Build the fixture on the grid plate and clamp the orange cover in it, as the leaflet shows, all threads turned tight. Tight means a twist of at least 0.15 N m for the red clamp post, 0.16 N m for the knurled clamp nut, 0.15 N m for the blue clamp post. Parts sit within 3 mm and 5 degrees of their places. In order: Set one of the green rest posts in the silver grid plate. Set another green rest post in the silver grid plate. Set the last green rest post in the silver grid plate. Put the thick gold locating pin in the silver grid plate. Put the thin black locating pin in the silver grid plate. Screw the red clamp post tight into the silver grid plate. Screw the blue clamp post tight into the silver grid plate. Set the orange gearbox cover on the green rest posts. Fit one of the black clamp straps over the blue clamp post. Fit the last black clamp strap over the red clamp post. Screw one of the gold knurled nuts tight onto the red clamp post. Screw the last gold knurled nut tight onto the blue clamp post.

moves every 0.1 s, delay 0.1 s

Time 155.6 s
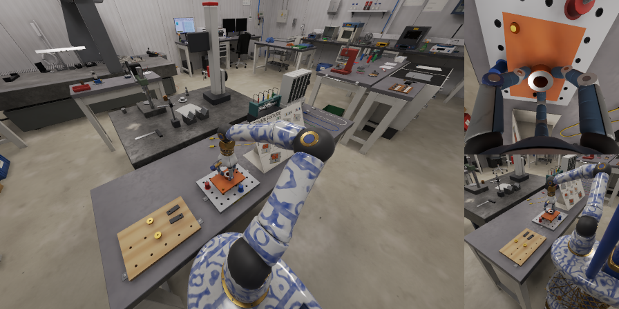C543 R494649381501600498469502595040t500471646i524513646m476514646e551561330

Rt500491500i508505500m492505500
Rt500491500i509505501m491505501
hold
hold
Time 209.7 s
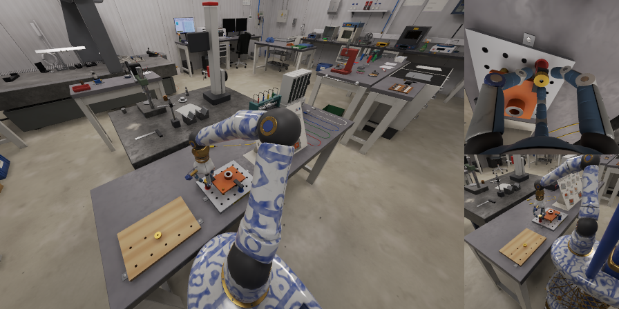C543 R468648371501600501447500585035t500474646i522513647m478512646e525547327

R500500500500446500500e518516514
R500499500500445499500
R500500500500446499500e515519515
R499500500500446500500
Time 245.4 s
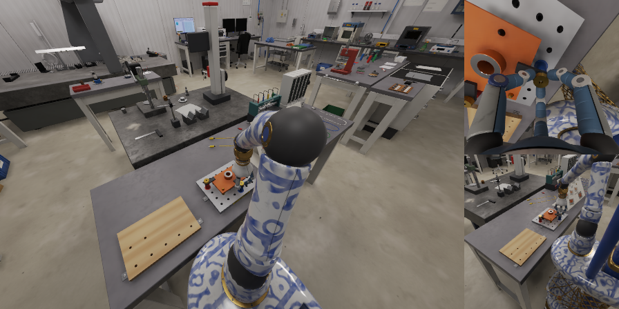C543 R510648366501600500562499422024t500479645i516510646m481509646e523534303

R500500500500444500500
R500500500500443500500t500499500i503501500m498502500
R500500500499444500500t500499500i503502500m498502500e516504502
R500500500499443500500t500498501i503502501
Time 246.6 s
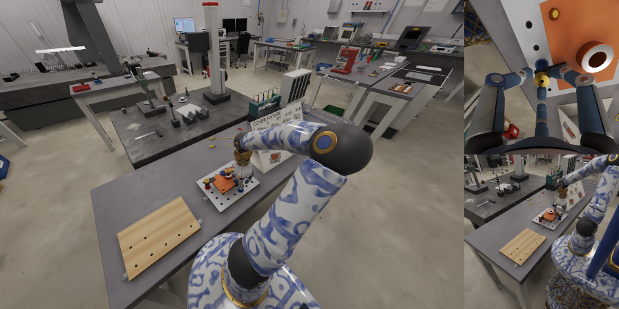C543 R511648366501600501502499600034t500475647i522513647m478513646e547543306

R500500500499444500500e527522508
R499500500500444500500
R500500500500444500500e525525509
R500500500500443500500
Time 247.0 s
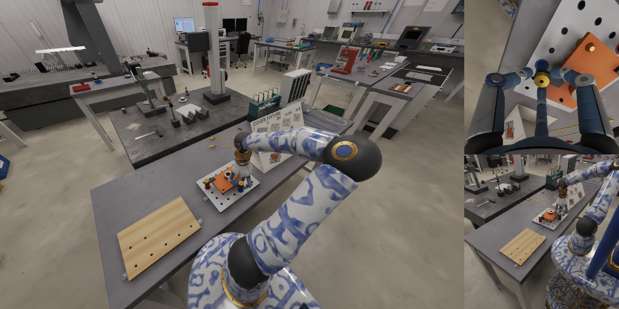C543 R511648366501600501428500570034t500475647i522513647m478513646e559552309

R500500500499443500500
R499500500500443499500e518525510
R499499500500443499500
R500500500500444500500
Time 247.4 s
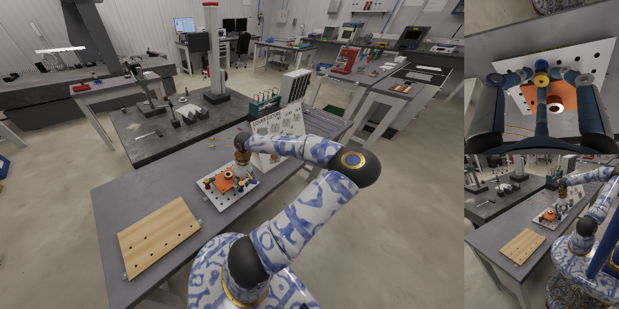C543 R511648366501600501400501505034t500475647i522513647m478513646e568563313

R500500500499443500500e514526509
R500500500500443500500
R500500500500443499500
R500500500500443499500e508523509
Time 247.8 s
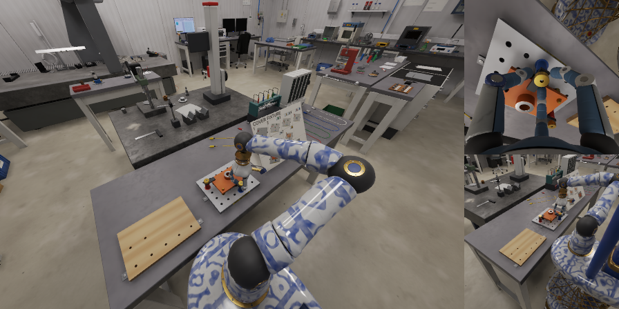C543 R511648366501600500428501431034t500475647i522513647m478513646e574573316

R499499500500443500500
R500500500500443500500
R500500500500443500500e505522508
R500500500500443499500
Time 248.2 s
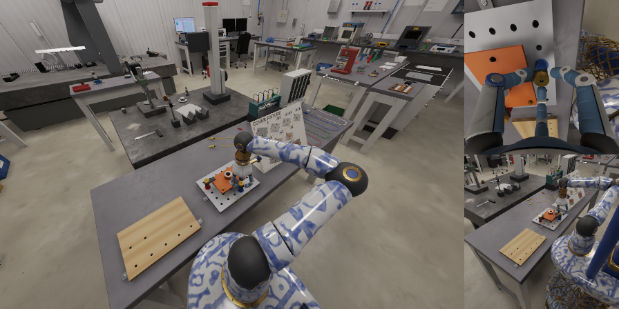C543 R511648366501600501512501401034t500475647i522513647m478513646e577582319

R500499500500443499500e503521508
R499499500500447499500
R499500500499465500500
hold
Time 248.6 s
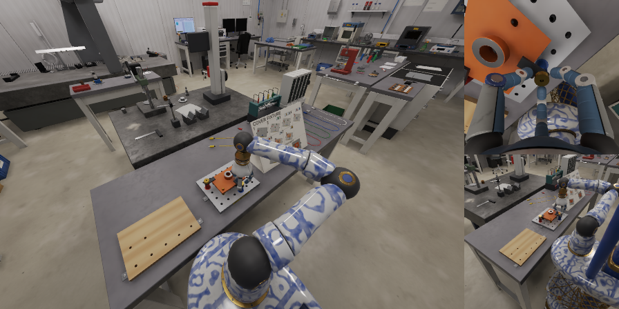C543 R510647366501600501578499437034t500475647i522513647m478513646e579591322

R501500500500498500500
hold
R500500500
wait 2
Rt500505500i496497500m504498500
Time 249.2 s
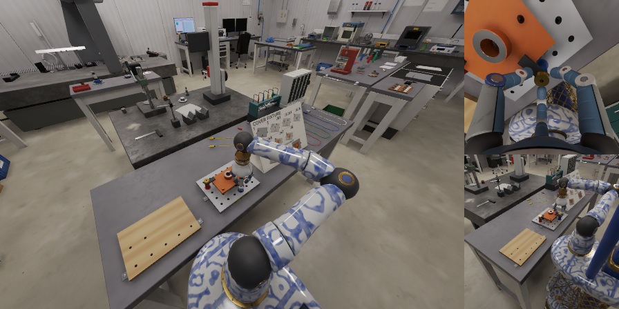C543 R510648366501600501581499441034t500475647i522513647m478513646e579592323

R500500500500501500500
Rt500505500i495497500m504498500
R500499500500503500500t500505500i495498500m504497500
R500499500500511500500t500501500i499500500m500499500
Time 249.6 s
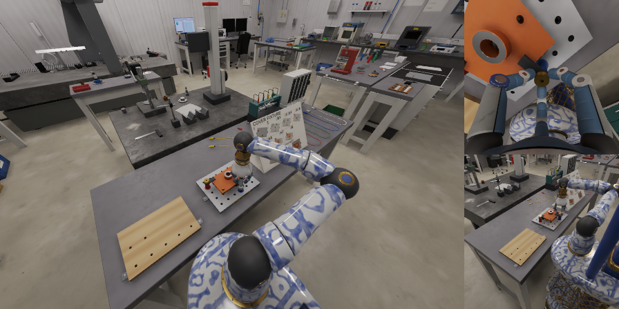C543 R510648366501600500580499440025t500480647i518510647m482511646e579592323

R500500500500521500500t500507497i491495495m508495496e500495498
R500500500500536500500t500513493i483490490m516491491
R500500500500549500500t500514493i482490489m517490490
R500499499500556500500t500515493i481489489m518489490e497481493
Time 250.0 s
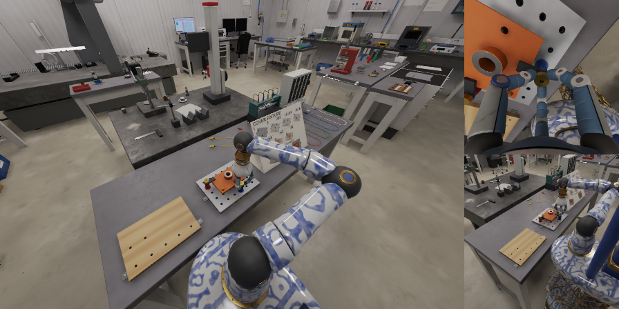C543 R511648366501600500552499414020t500482646i516509646m484510646e578589322

R500499499501558500500t500517491i477487485m521487486
R500499500501558500500t500520489i474486483m524485484
R500499500500558500500i474486482m524485483e494478492
R500499500500558501500i474486483
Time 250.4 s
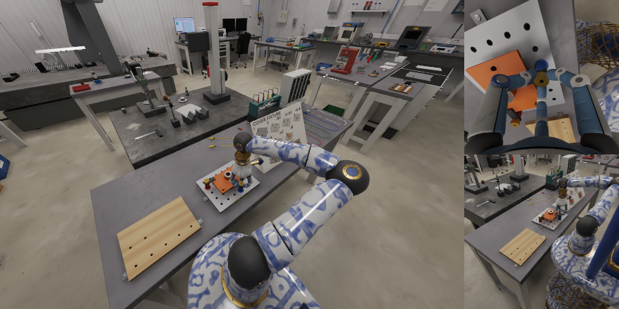C543 R511648366502600501472501404019t500482646i515508646m485509645e576580319

R500499500500557500500m524486484
R499499500501557500500e489476492
R500500500501558500500
R500499500500558500500e487477492
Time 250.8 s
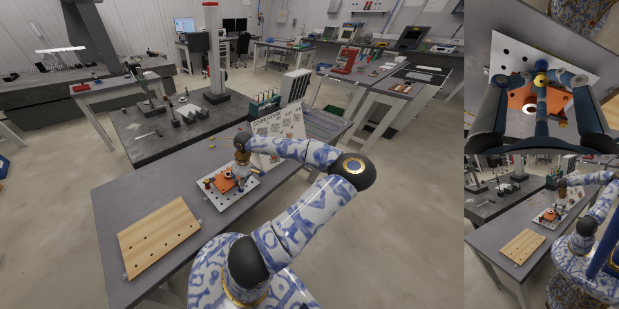C543 R510648366502600501410502455019t500482646i515508646m485509645e572570315

R500499500500558500500
R500500500500557500500e484476491
R500500500501558500500
R500500500501558500500e480476491
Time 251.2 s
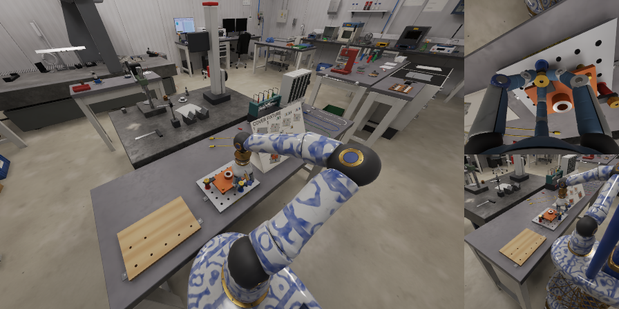C543 R511648366502600500407501536019t500483646i515508646m485509645e566560312

R500500500501557500500
R500500500500557501500
R500500500500557501500e475478492
R501500500500557500500
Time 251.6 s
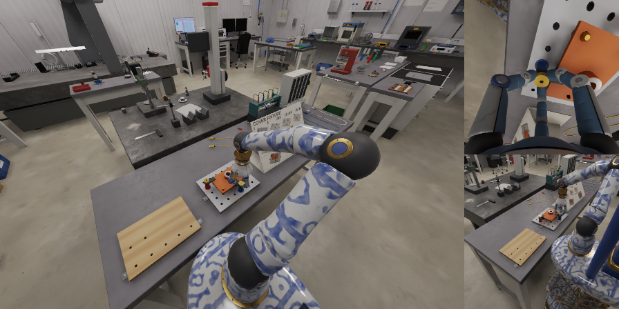C543 R510648366501600500464500593019t500483646i515508646m485509645e556550309

R501500500500557500500e473481494
R501500500501558500500
R501500500501557500500e473485494
R501500500500557499500
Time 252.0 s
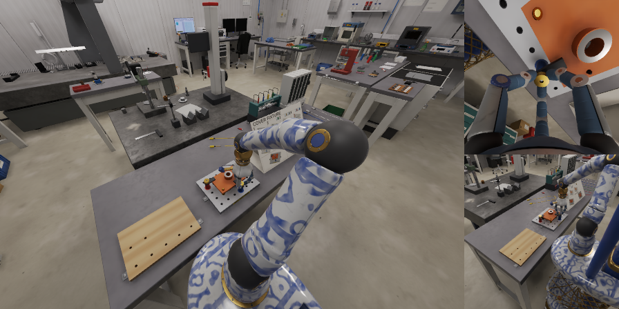C543 R510648366501600501544499590019t500483646i515508646m485509645e544542306

R501500500500557500500e475490497
R501500500501557500500
R501500500501557500500e479493497
R501500500500557500500i474487483m523486484
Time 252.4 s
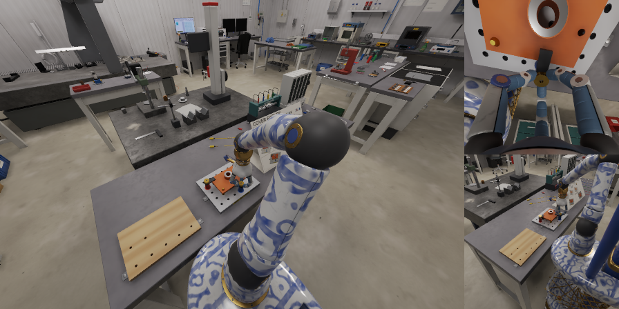C543 R510648366501600501596499529019t500482646i515508646m485509645e533537304

R501500500500557500500
R501500500500557500500e486497499
R501500500500557500500
R501500500500557500500
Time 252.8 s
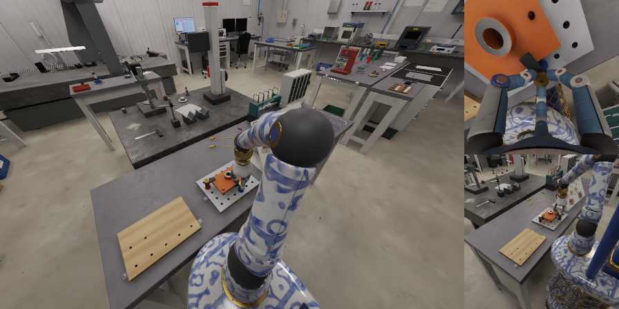C543 R510648366501600500586500449019t500482646i515508645m484508645e526535304

R501500500500553499500e491498500
R501500500500534499500
R501500500500514500500i477486484m525487484
R500500500
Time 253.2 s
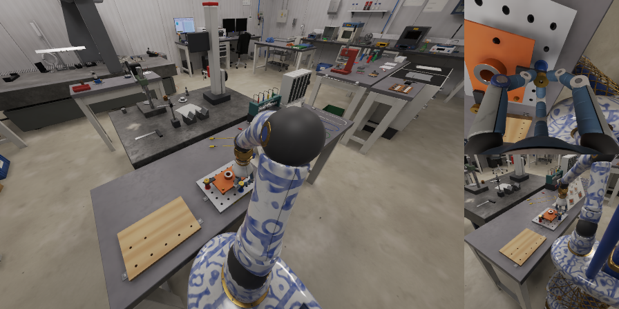C543 R511648366501600500541500409019t500482646i514509645m483508645e523534303

hold
Rt500516492i482489489m520490488
R500500500500498499500t500505498i494496497m507496497
R500500500500496499500t500499500i501500500m499500500
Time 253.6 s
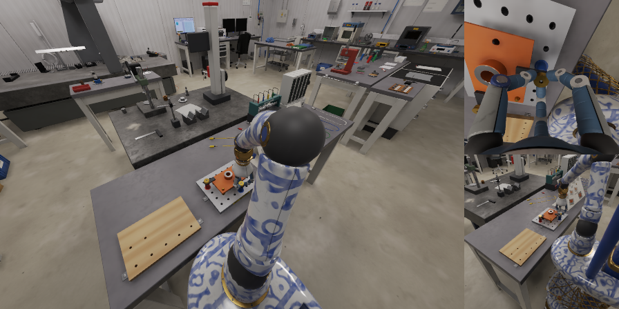C543 R510648366501600500540500408019t500482646i514509645m483508645e522534303

R500500500500488500500t500499500i501500500
R501500500500477500500t500498500i501500500m499501500
R500501500500462500500t500498500i502501500m499502500
R500500500499451500500t500497500i503501500m498502500e511503501
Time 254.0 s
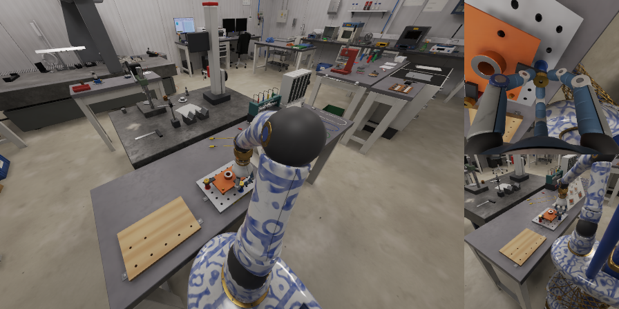C543 R511648366502600501561500421024t500480646i516510646m480509646e523534303

R500500500499446500500t500497499m498502499
R500500500499445500500t500498500i503502500m499501500e515503501
R499500500500445500500t500498500i503501500m499501500
R500500500500445500500i503501500m500501501e518504501
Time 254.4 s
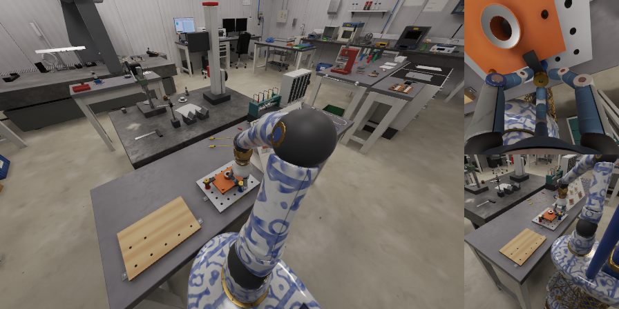C543 R510648366502600500599498486030t500477646i519512646m479511646e527535304

R500500499499445500500t500499501m500502501
R500500500499445500500t500499501e522508503
R500499500499445500500m500501500
R500499500499445500500e526511503
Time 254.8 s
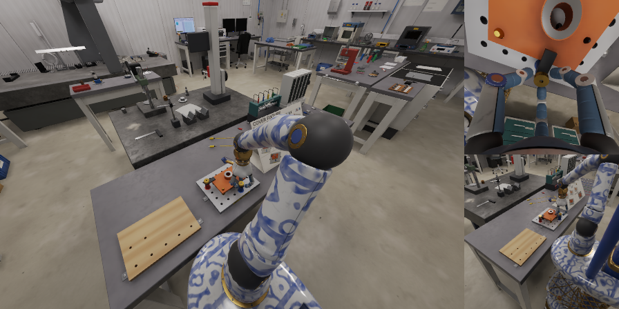C543 R510648366502600500579498561033t500475647i521512646m479513647e535538305

R500500500500445501500i501500501
R500500500500445501500e530515505
R499500500499445500500
R499500500499445500500e528519508
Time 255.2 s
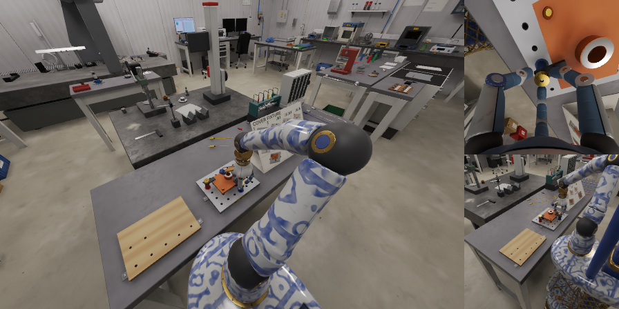C543 R511648366501600501511499599034t500475647i522512647m479513646e546543306

R500500500500445500500
R500500500500445500500e527522507
R499500500500444500500
R499500500500444500500e524525509
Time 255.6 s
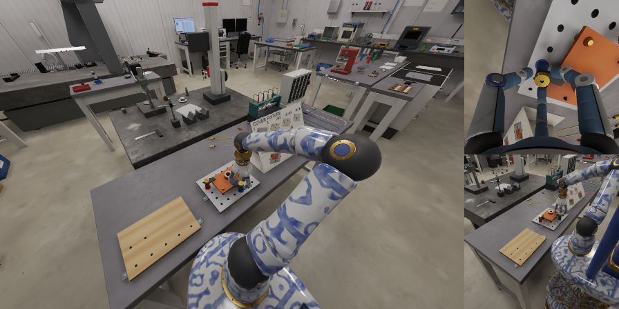C543 R511648366501600501445500584034t500475647i522512647m479513646e557551309

R500499499500445499500
R500499500500445499500
R500500500499445500500e518526510
R500500500499445500500
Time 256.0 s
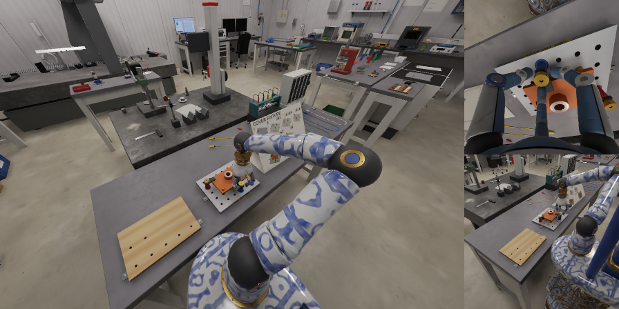C543 R511648366501600501400501509034t500475647i522512647m479513646e566561312

R500500500500444500500
R499500500500445499500e512524509
R500500500500445499500
R500500501500448500500
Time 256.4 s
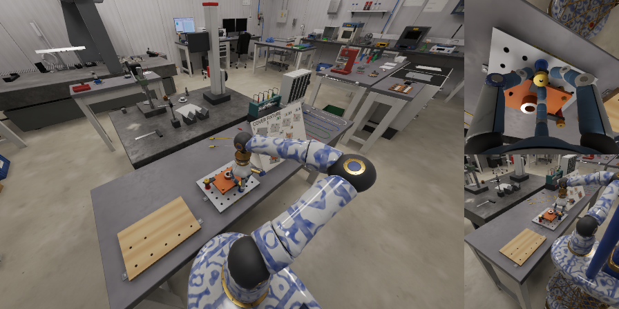C543 R510648366501600501424501435034t500475647i522512647m479513646e573571316

R500500500500467500500
hold
hold
hold
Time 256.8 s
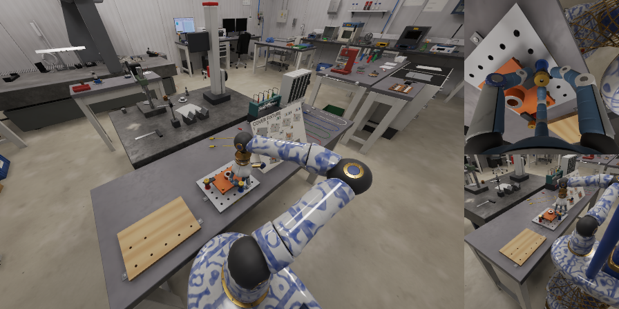C543 R511648366501600501455501411034t500475647i522512647m479513646e575577317

Rt500506500i495497500m503498501
R500499500
R500499500500501500500t500506500i495497500m504497500
R500499500500503500500t500504500i496498500m505497500
R500499500500511500500t500507497i491495496m509495496e499498500
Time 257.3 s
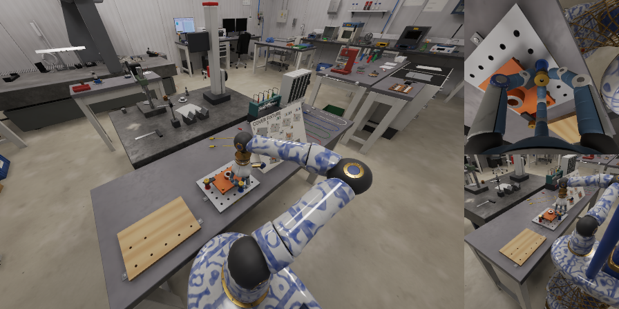C543 R511648366501600501454501411025t500480647i518510647m481511647e575577317

R499500499500521500500t500513494i484491491m515491492
R500500499500536500500t500511494
R500499500500549500500t500509495i487494493m510493494e490480493
R500499500500555500500t500510495m511493494
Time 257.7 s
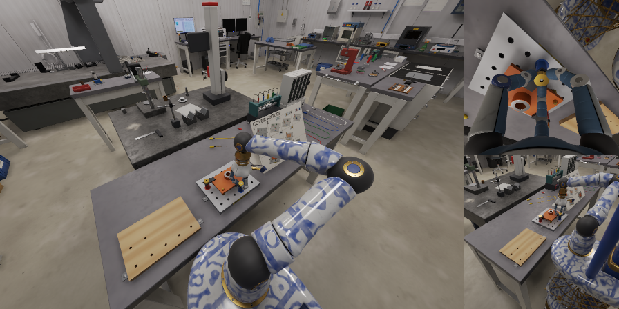C543 R510648366501600501430501429020t500482646i516508646m485509646e574573316

R500499500500557500500t500512495i485493492m513491493
R500500500500557500500t500515492i480491488m517489489e486475491
R500499500501557500500t500516492i479490488m518488489
R500499500501557500500e483476491
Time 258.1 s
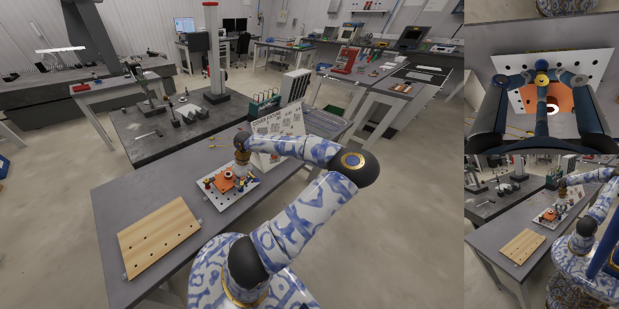C543 R511647366502600500400502502020t500482646i516508646m485509646e568563313

R500499500500558500500m518488488
R500500500500557501500
R500499500501557500500e477477491
R500499500501557500500
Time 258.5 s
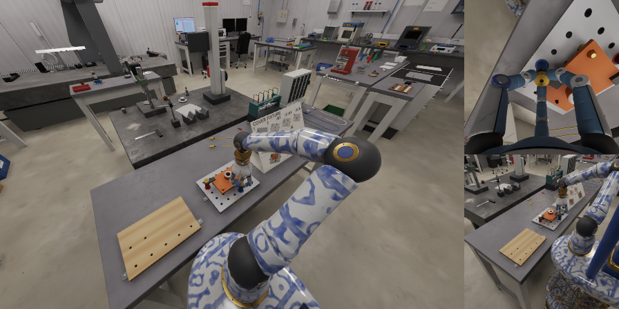C543 R510648366501600500433501575019t500483646i516508646m485509646e559553310

R500500500500558500500t500517492i478489487m519487488
R500500500500557500500e472481493
R500500500501557500500
R501500500501557500500e473484493
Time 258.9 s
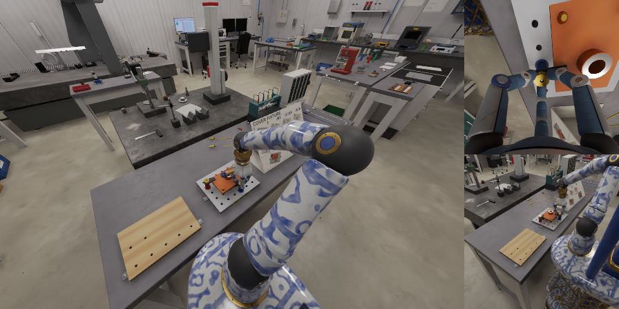C543 R510648366501600500509500600019t500483646i516508646m485509646e548544307

R501500500501557500500
R501500500500557500500t500516492i479490488m518488489e476489496
R501500500500557500500
R501500500501557500500e479492497
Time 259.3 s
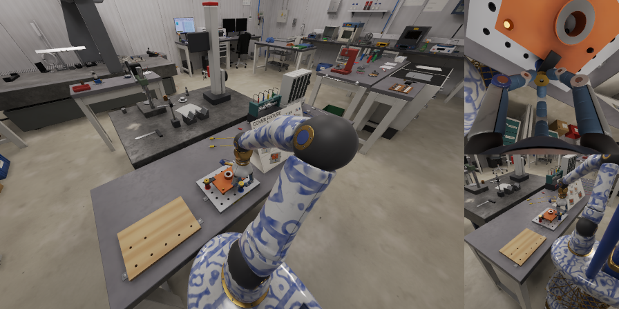C543 R510648366501600500579499561019t500483646i516508646m485509646e537538305

R501500500501557500500t500515493i480491489m517488490
R501500500500556500500
R501500500500556500500e485497499
R501500500500557499500t500515492i481491489m517489490
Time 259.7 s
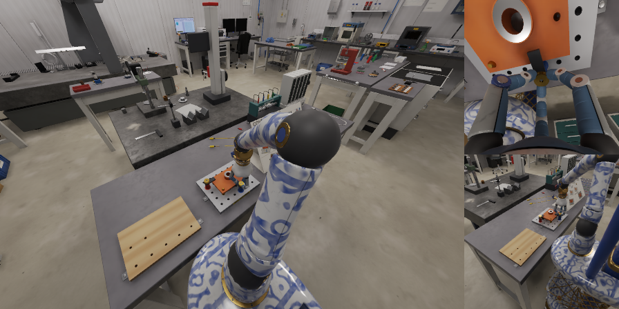C543 R510648366501600500599499483019t500482646i515508646m484508646e528535304

R501500500500556499500i482491490
R501500500500545500500i483491490m517490490
R501500500501532500500e496499499
R501500500500517500500i482490489m518489489
